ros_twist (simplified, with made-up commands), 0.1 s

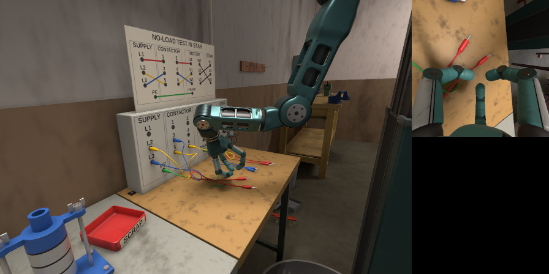R 334 85 62, -49 -18 -85, -70 67 26, 23, tips 0 -21 136, 17 10 135, -17 10 136. Base. Camera 47 667 381, 56 -79 -27, -82 -57 -4

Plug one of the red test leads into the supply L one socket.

twist: {linear: {x: -0.058, y: -0.026, z: -0.050}, angular: {x: 0.00, y: 0.00, z: 0.00}}
gripper: {position: 0.025}
thumb: {thumb_x: 0.000, thumb_y: 0.000, thumb_z: 0.000}
index: {index_x: 0.000, index_y: 0.000, index_z: 0.000}
middle: {middle_x: 0.000, middle_y: 0.000, middle_z: 0.000}
cmd_vel: {linear: {x: 0.000, y: 0.000}, angular: {z: 0.00}}
